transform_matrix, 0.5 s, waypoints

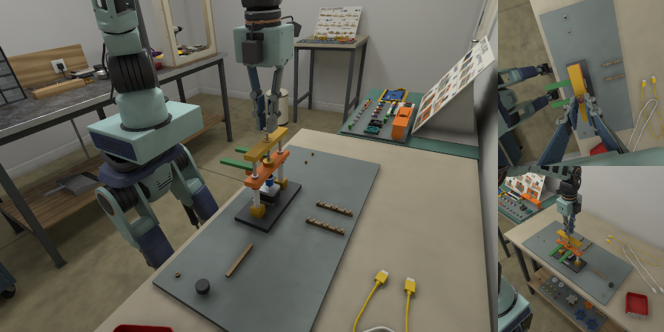R 443 -5 238, -1 0 -100, 100 -1 -1, 15. Base. Camera 714 -480 475, -48 70 -53, 85 53 -7
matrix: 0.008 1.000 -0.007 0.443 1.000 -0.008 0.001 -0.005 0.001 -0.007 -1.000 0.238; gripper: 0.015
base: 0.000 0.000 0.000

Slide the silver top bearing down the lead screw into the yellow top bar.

matrix: 0.010 1.000 -0.005 0.443 1.000 -0.010 0.000 -0.004 0.000 -0.005 -1.000 0.233; gripper: 0.011
